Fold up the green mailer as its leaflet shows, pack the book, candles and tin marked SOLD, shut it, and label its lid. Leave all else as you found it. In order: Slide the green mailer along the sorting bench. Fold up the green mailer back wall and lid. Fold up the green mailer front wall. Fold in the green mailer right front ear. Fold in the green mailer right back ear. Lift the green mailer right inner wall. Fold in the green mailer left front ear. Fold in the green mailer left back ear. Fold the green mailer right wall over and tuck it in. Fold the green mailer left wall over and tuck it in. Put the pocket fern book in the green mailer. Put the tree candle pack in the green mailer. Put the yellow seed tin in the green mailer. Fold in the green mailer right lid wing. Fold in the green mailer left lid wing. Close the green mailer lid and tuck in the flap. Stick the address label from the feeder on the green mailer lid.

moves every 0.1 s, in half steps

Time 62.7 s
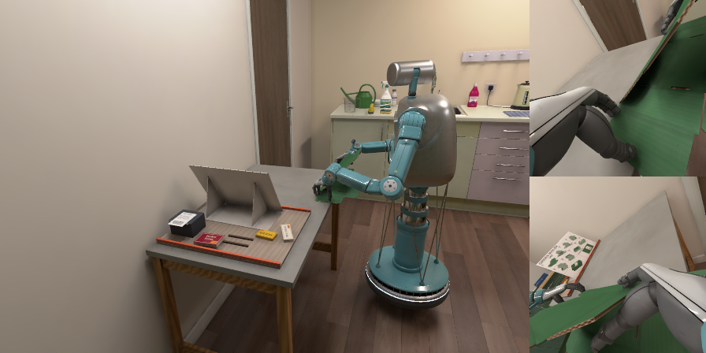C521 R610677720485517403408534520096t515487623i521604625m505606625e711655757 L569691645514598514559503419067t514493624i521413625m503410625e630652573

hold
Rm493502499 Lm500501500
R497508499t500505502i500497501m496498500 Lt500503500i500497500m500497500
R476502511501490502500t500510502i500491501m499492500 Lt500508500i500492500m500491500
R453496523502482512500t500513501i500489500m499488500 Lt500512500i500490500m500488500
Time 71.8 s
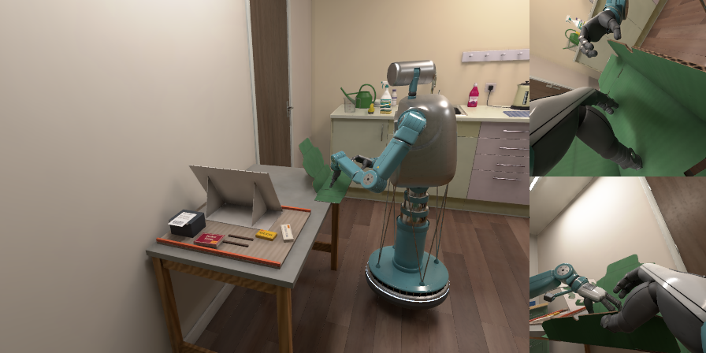C521 R630675711442523422426444538047t514515625i521577625m504577625e739657730 L591692693471595514463502407093t514507624i522398625m504401625e619654600

R553484510496484472500 Lt505489502
R553488510496484471500t501501500 Li501508502
R553498510493484470500
R556514511488486470500 Lt505488502i501509502
R557526513487490471500 Lt506487503i501509502
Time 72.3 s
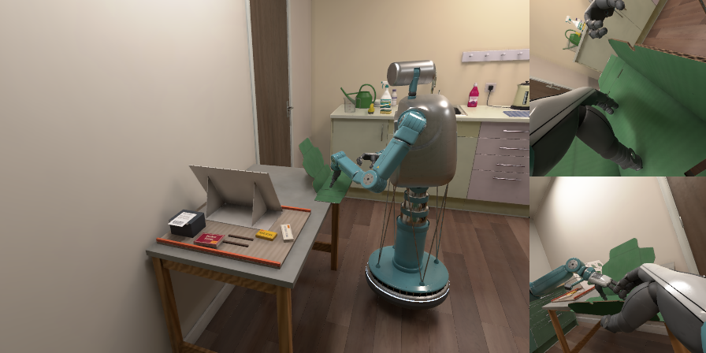C521 R646675714461531413410469529047t515516624i521577625m504577625e750643748 L591692693471595514463502407093t514508624i522398625m504401625e619654600

R556530511487492471500e524462523 Li501510502
R550528509488492473500
R533520507492494481500 Li501511502
R514512506 Lt506486502
R502504504499500498500
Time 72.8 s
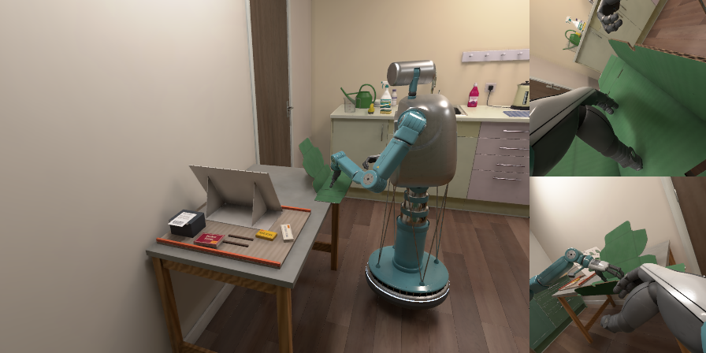C521 R656680716470531410405486527047t515516624i521577625m504577625e754635753 L591692693471595514463502407093t514507624i521398625m504401625e619654600

R498502501499500498500 Li501512502
Lt506485503i500513503
hold
Lt507484503
Li501514502
hold
R496502502
Li501515502
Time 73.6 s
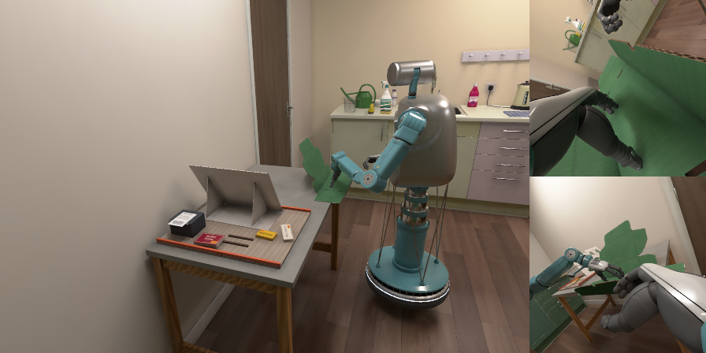C521 R656680716470531410405487527047t515516624i521577625m504577625e754635753 L591692693471595514462502407092t514507624i521399625m504401625e619654600

R496500500 Li501515503
hold
Li500516503
R493508508494502494500
R481520519486506483500
